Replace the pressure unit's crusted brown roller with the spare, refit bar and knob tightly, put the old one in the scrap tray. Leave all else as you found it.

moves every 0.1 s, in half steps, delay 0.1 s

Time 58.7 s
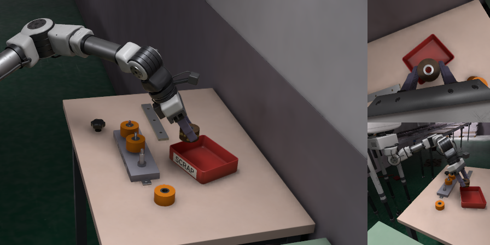C528 R518689597552585508517499401049e411647644

R541540511501498497500
R518540506
R505526502
R500508500
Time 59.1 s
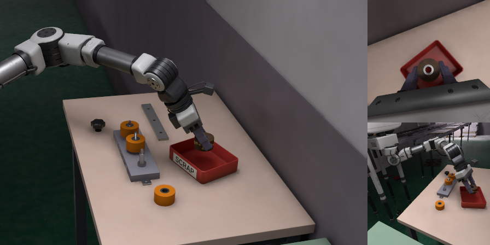C528 R525697599553585509518500402049e417652641

hold
hold
hold
R499512503
R500528504
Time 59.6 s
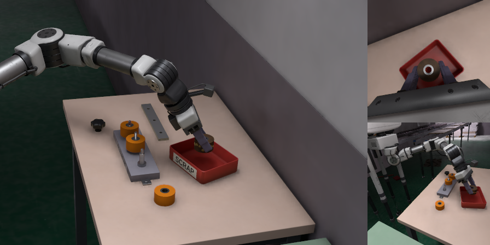C528 R525698599553584509518500402049e417653641

R499542503
R500548500
R500542500
R500530500
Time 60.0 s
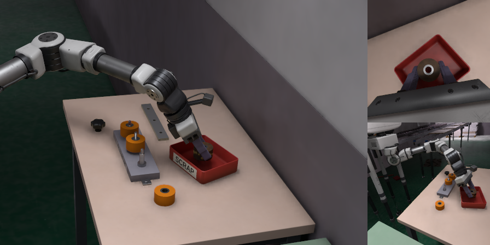C528 R525706600553584509518500402049e417656642

R497520499
R497516499
R500508500
hold
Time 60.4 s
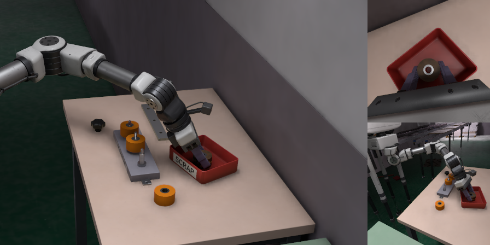C528 R525710600553584509517500402049e417659642

hold
hold
hold
R500508500500500500515
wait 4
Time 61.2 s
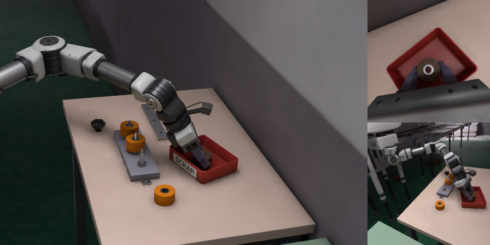C528 R525711600553585509517500402059e417659642

R500498500500500500500
hold
hold
hold
R501482502
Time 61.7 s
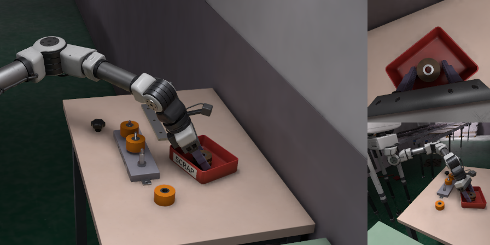C528 R525711600553585509517500402064e417659642

R500460500500500500510
R494436490
R486428476500502500500
R468444448501510502500
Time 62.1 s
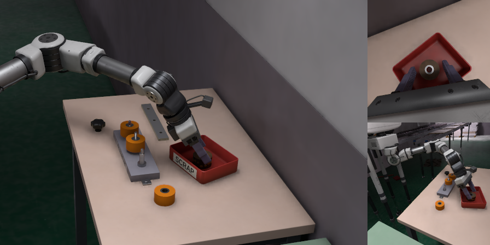C528 R524704599553584509518500402074e417655642

R453470424501516502500
R445490410499518503500
R441498405499518503500
R439502404501518502500
